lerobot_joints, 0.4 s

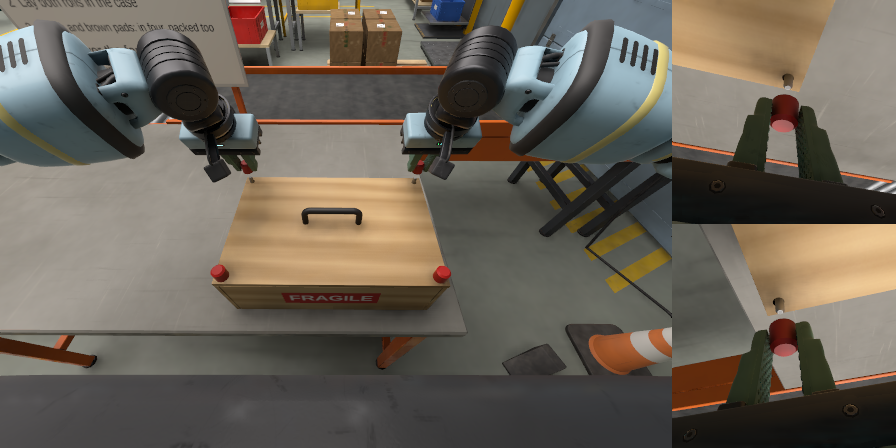R joints 121 37 -86 102 74 -86 65, 581 -168 171, 36 -1 -93, 1 100 -1, 21. L joints 123 41 -89 104 74 -82 64, 582 183 171, 39 -1 -92, 1 100 0, 21. Torso joints 391. Base. Head 0 53. Camera 194 0 486, 60 0 -80, 0 -100 0
{"right_j1.pos": 120.9, "right_j2.pos": 37.2, "right_j3.pos": -86.3, "right_j4.pos": 102.0, "right_j5.pos": 73.8, "right_j6.pos": -86.5, "right_j7.pos": 65.2, "right_grip.pos": 19, "left_j1.pos": 122.8, "left_j2.pos": 40.6, "left_j3.pos": -89.1, "left_j4.pos": 104.0, "left_j5.pos": 74.1, "left_j6.pos": -82.5, "left_j7.pos": 63.8, "left_grip.pos": 19, "t1.pos": 390.9, "forward.pos": 0.0, "left.pos": 0.0, "turn_left.pos": 0.0, "pan.pos": 0.1, "tilt.pos": 53.0}

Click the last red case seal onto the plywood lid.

{"right_j1.pos": 120.2, "right_j2.pos": 37.4, "right_j3.pos": -86.5, "right_j4.pos": 102.2, "right_j5.pos": 73.1, "right_j6.pos": -85.9, "right_j7.pos": 65.3, "right_grip.pos": 0, "left_j1.pos": 122.2, "left_j2.pos": 40.7, "left_j3.pos": -89.3, "left_j4.pos": 104.1, "left_j5.pos": 73.5, "left_j6.pos": -82.0, "left_j7.pos": 64.0, "left_grip.pos": 0, "t1.pos": 390.9, "forward.pos": 0.0, "left.pos": -0.1, "turn_left.pos": 0.0, "pan.pos": 0.0, "tilt.pos": 53.0}
